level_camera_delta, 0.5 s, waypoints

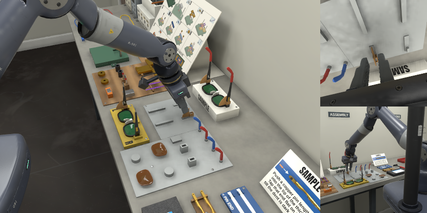R 53 607 756, 29 95 10, -34 0 94, 20. Base. Camera 657, -2 62 78, 100 3 0

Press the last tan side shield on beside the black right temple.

R505520502500500500500 B500500500
